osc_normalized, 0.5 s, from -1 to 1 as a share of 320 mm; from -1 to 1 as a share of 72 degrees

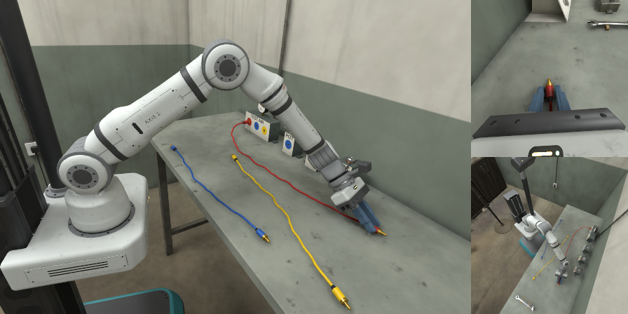R 754 -211 18, 41 -67 -62, -86 -52 0, 23. Base. Camera 242 -630 494, 25 85 -47, 97 -26 5

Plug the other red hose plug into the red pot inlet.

[-0.003, 0.010, 0.043, 0.003, 0.001, 0.017, 1.00, 0.000, 0.000, 0.000]
